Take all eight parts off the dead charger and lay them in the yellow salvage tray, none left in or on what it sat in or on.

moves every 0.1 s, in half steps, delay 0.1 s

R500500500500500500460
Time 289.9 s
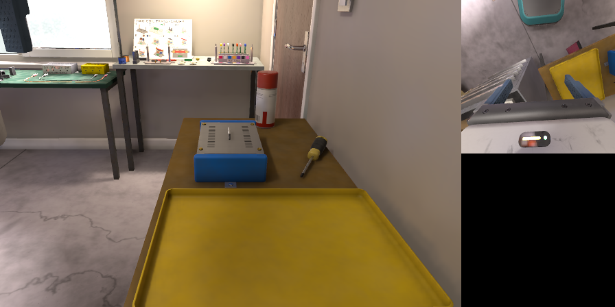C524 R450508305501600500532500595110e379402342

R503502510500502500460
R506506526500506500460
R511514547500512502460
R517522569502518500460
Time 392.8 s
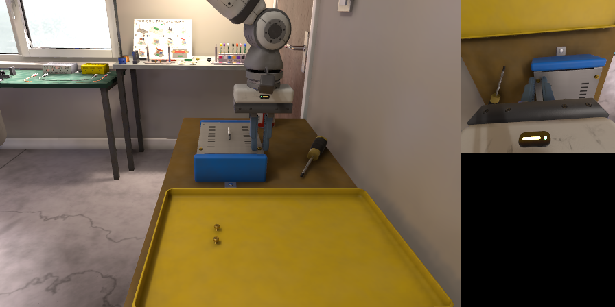C524 R516566404500600501400500505014e440457382

R500498498498614500500
R498498500500614500500
R500500500500614500500
R500500500500614502500
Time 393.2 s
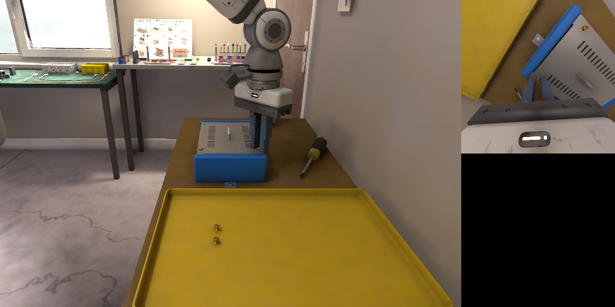C524 R515566404501600500436500577014e440457382

R500500500500614502500
R500500500500614500500
R498498500500614500500
R498498500500614500500
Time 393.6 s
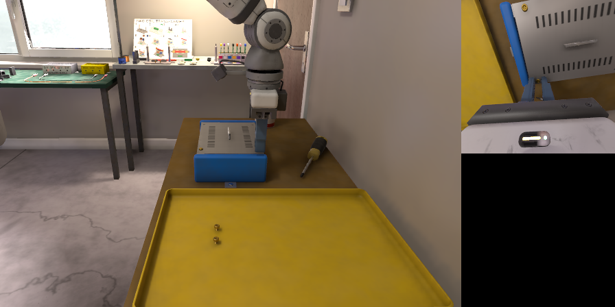C524 R516566404500600500514500599014e440457382

R500500500500614500500
R500500500500614500500
R500500500500616500500
R500500500500616500500
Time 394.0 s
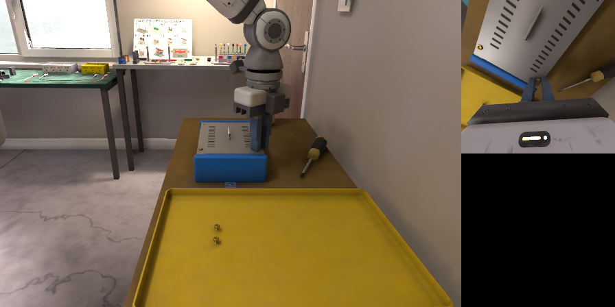C524 R515566404501600500582499557014e440457382

R500500500500614500500
R500500500500614502500
R500500500500614502500
R500500500500614500500
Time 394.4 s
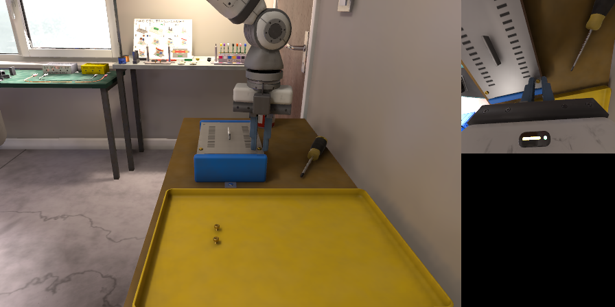C524 R516566404500600501597500477014e440457382

R500498500498610500500
R500498500500596500500
R500502500500576500500
R498502500500544500500
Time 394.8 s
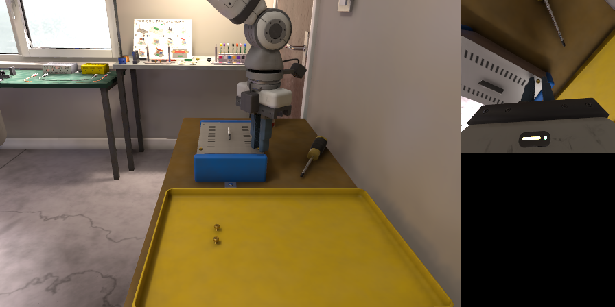C524 R516566404500600501556500417014e440457382

R498500500500516500500
hold
R500500500500500500486
R500500500
hold
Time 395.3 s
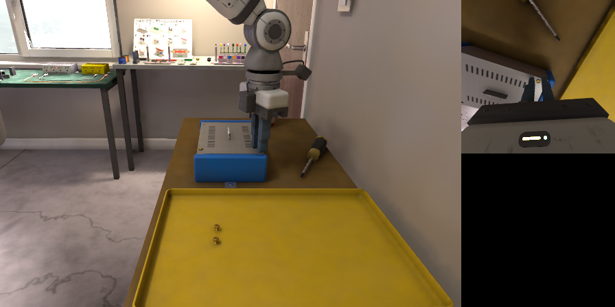C524 R515566404500600501545500411013e440457382

hold
hold
hold
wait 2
R500500500500472500500
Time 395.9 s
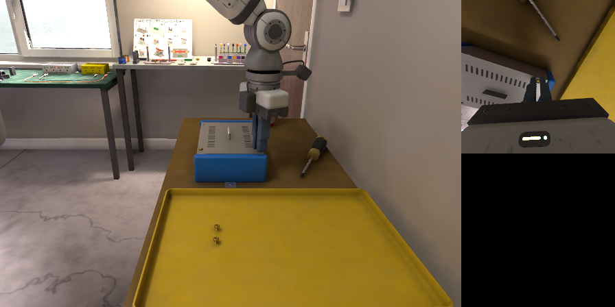C524 R515566404500600501545500411007e440457382

R500500500500440500500
R500500500500412500500
R500500500500396500500
R500500500500388500500
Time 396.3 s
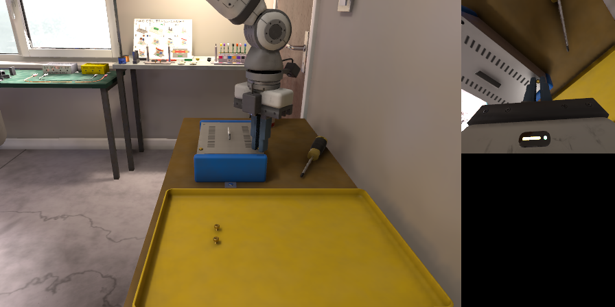C524 R515566404500600500581500441007e440457382

R500500500500386500500
R500500500502386500500
R500500500502386500500
R500500500502386500500
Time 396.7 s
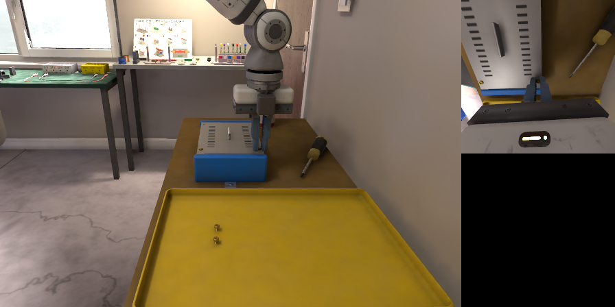C524 R515566404500600500596500530007e440457382

R500500500500386500500
R500500500500386500500
R500498500500386500500
R500500500502386500500
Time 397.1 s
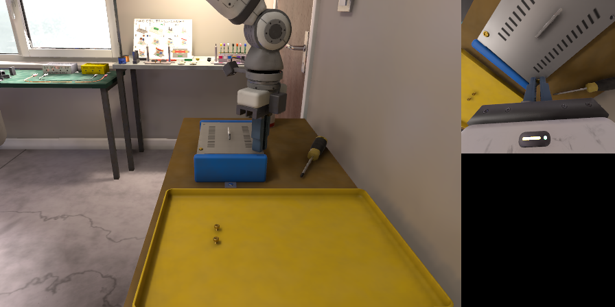C524 R515566404500600500552500586007e440457382

R500500500502386500500
R500500500502386500500
R500500500500386498500
R500500500500386498500
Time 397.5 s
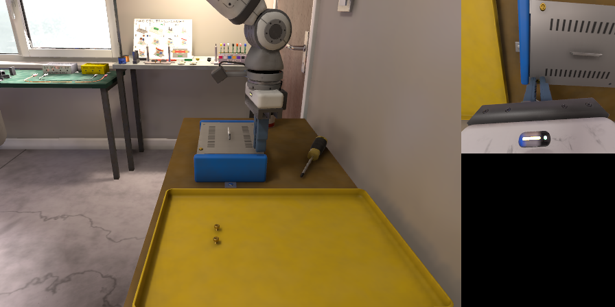C524 R515566404500600500462500593007e440457382

R500500500500384500500
R500500500500384500500
R500500500500386500500
R500500500500386500500
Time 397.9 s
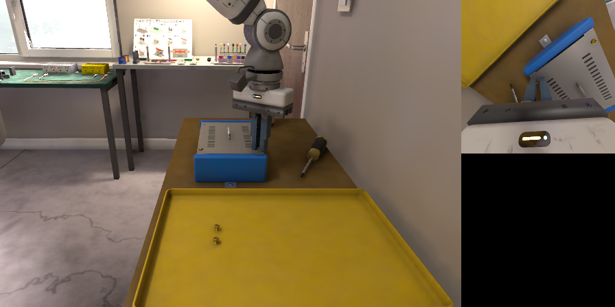C524 R515566404500600500410500543007e440457382

R500500500500386500500
R500500500502386498500
R500500500502386498500
R500500500500386500500
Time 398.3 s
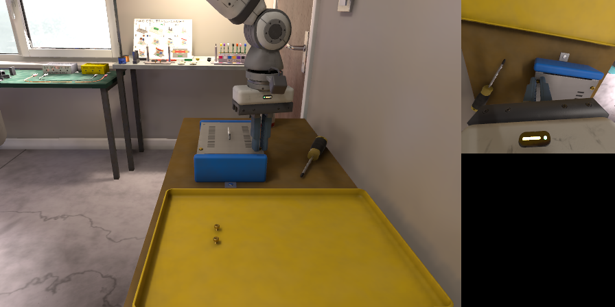C524 R515566404500600501411501454007e440457382

R500498500500386500500
R500500500500386500500
R500500500502388500500
R500500500502402500500
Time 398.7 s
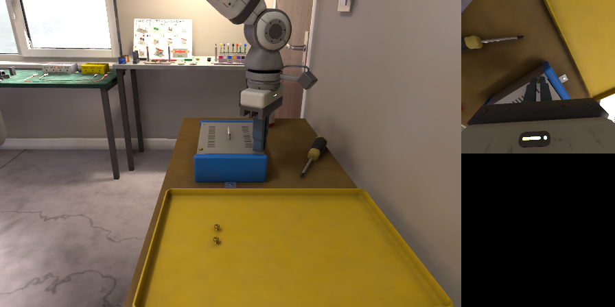C524 R515566404500600500464500407007e440457382

R500500500500424500510
R500500500500456500506
hold
hold
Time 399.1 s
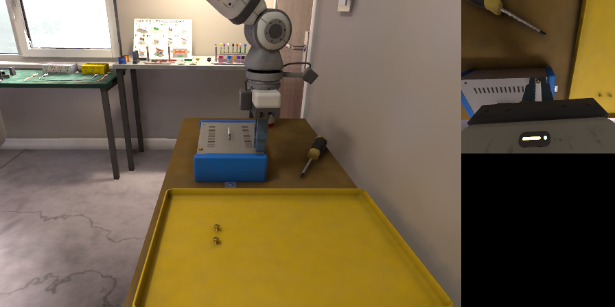C524 R516566404500600500510500401013e440457382

R500498500500506500500
R500498500500530500500
R500498500500558500500
R500500500500586500500
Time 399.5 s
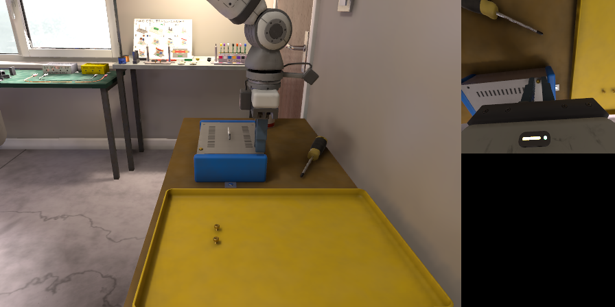C524 R516566404500600500489500401013e440457382

R500500500500604500500
R498500500500612500500
R498500500500614500500
R500500500498614500500
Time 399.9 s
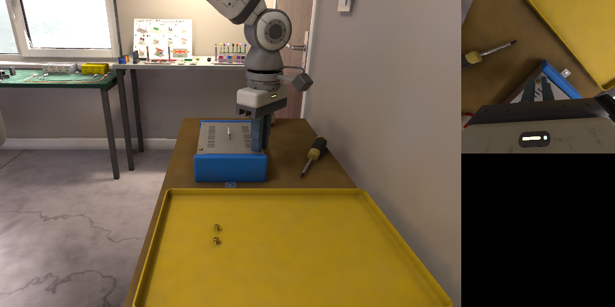C524 R515566404500600501422501438013e440457382

R500500500498614500500
R500500500500614500500
R500498500500614500500
R500498500500614500500
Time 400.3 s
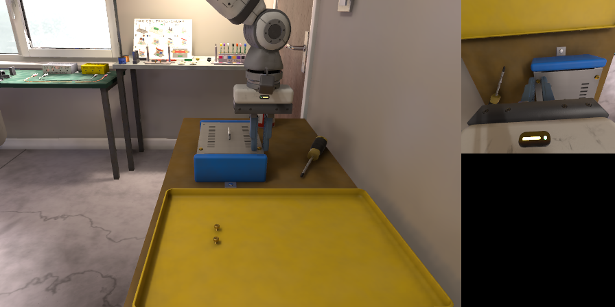C524 R516566404501600500401501515013e440457382

R500500502500614500500
R498500500500614502500
R498500500500614502500
R500500500500614500500
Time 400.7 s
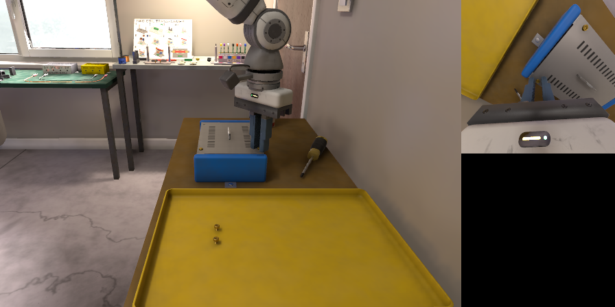C524 R515566404500600500445500583013e440457382

R500500500500614500500
R500498500500614500500
R500500500500614500500
R500500500500614500500
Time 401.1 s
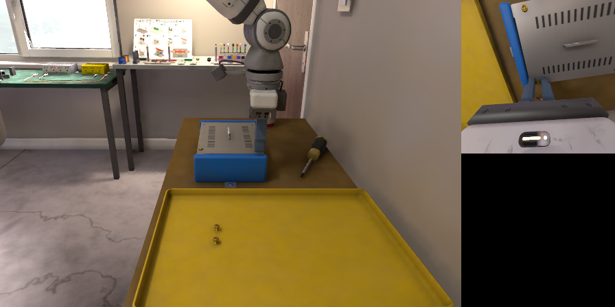C524 R516566404501600500524499597013e440457382

R500500500500614502500
R500500500500614502500
R500500500500614500500
R500498500500614500500
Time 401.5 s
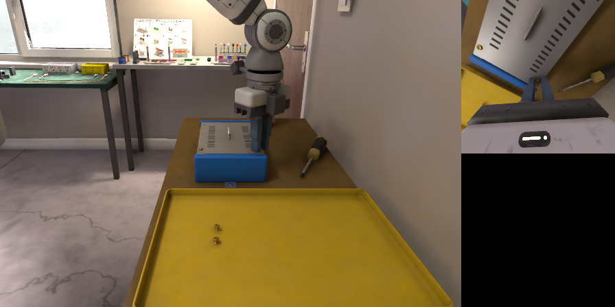C524 R516566404500600501588500548013e440457382

R498498500500616500500
R500500500498616500500
R500500500498614500500
R500500500500614500500
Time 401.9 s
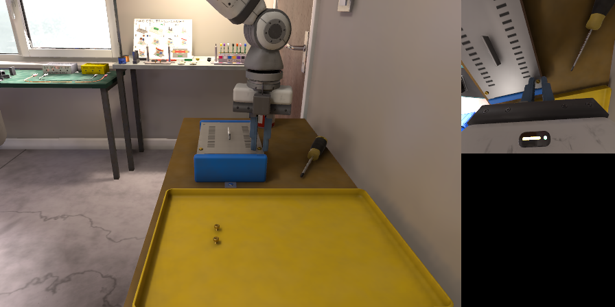C524 R516566404500600500594500467013e440457382

R500498500500612500500
R500498500500596500500
R500500500500576500500
R498500500500544500500
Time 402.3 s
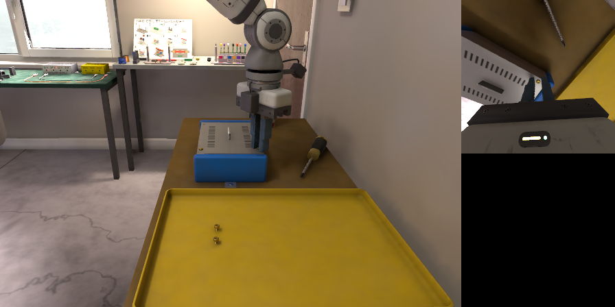C524 R516566404500600500551500414013e440457382

R500500500500516500500
R500500500
R500500500500500500487
hold
hold
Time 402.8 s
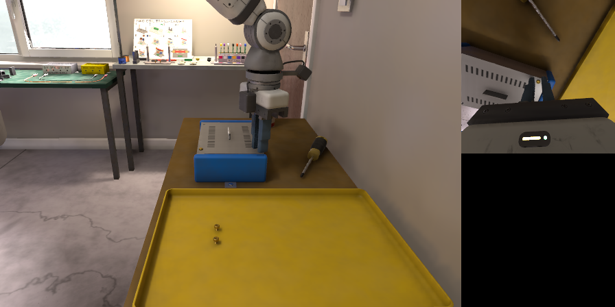C524 R516566404500600500544500410013e440457382

hold
hold
hold
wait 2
R498498500500470500500
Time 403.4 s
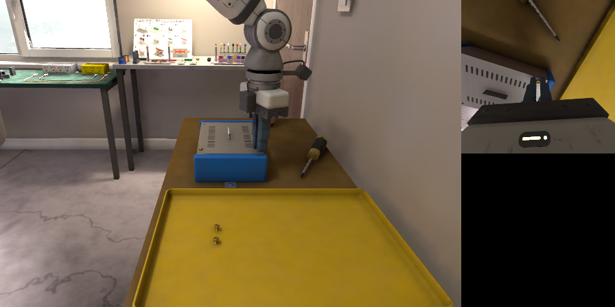C524 R516566404500600500545500410008e440457382

R498498500500440500500
R500498500500412500500
R500498500500396500500
R500498500500388500500
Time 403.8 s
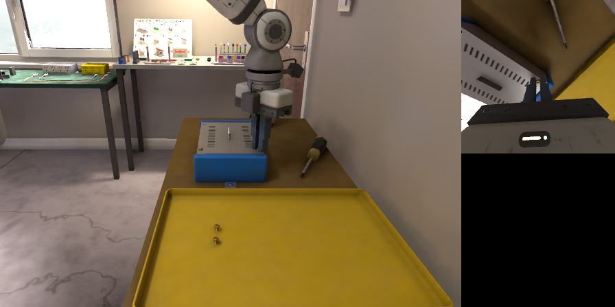C524 R516566404500600500575500433008e440457382

R500498500502386500500
R500498500502386500500
R500498500500386500500
R500498500500386500500
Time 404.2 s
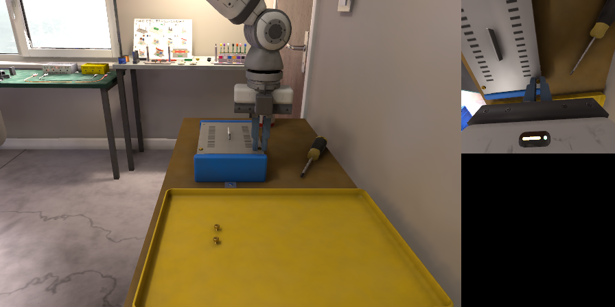C524 R515566404500600500598500520008e440457382

R500498500500386500500
R500498500502386500500
R500498500502386500500
R500498500502386498500
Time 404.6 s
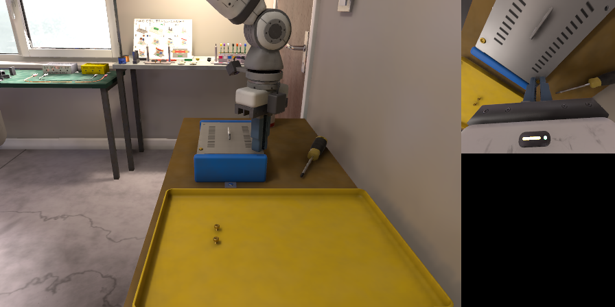C524 R515566404500600500552500586008e440457382

R500498500500386498500
R500498500500386500500
R500498500500386500500
R500498500500384500500
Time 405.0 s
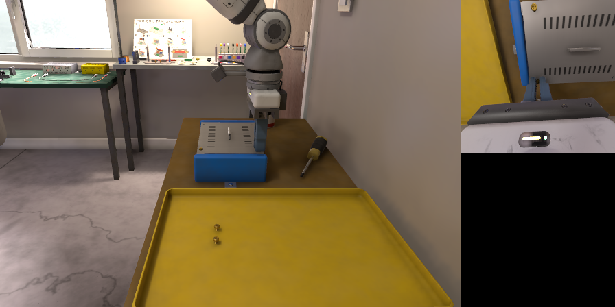C524 R515566404500600500482500598008e440457382

R500498502502384500500
R500498502502386500500
R500498502502386500500
R500498502502386500500
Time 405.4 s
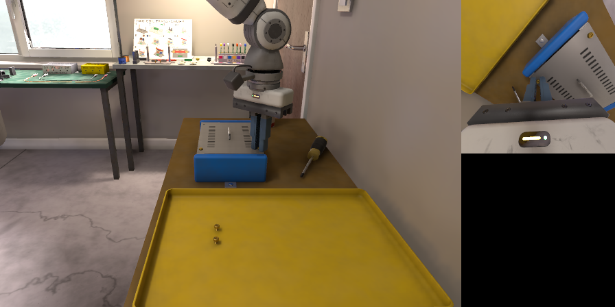C524 R515566404500600500415500553008e440457382

R500498502502386500500
R500498502502386500500
R500498502500386500500
R500498502500386500500
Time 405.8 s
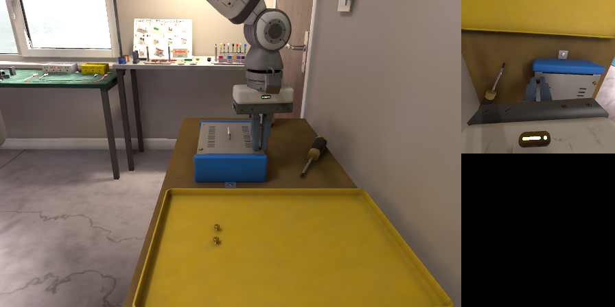C524 R516566404500600500407500463008e440457382

R500498502502386500500
R500498502502386500500
R498498502500388500500
R498498502502402500500
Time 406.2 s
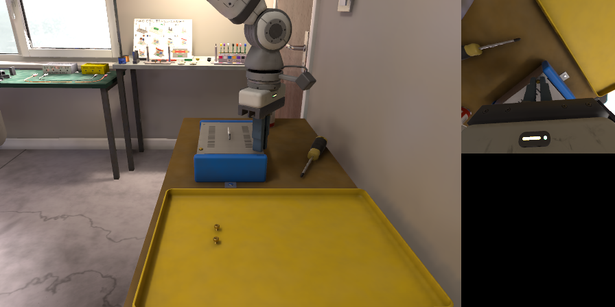C524 R516566404500600500464500407008e440457382

R498498500502424500510
R498498500502456500506
hold
R500500500500498500500
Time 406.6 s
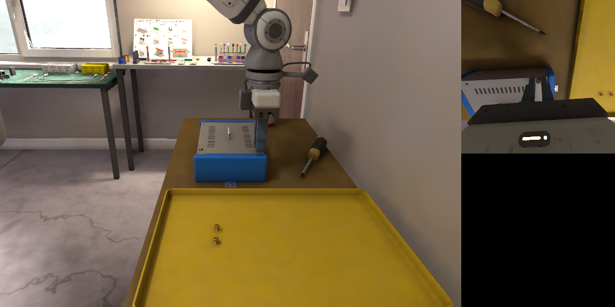C524 R515566404500600500510500401017e440457382

R500502500500504500500
R500500500500524500500
R500500500500548500500
R500500500500578500500
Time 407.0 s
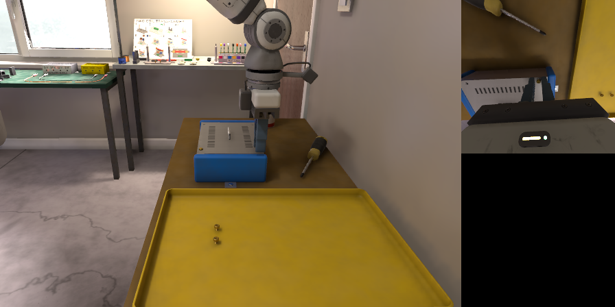C524 R515566404500600500503500400014e440457382

R500500500500600500500
R500498500500612500500
R500500500500614500500
R498500500500614502500
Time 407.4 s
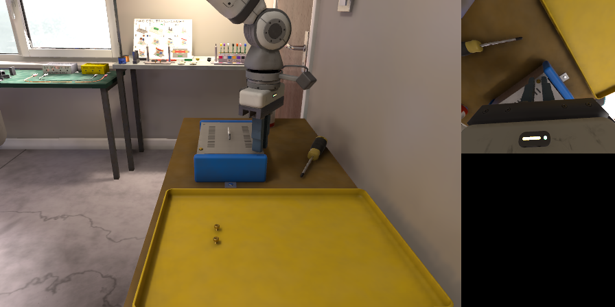C524 R516566404501600501433501426014e440457382

R498500500500614502500
R500498498498614500500
R500500500498614500500
R500500500500614500500
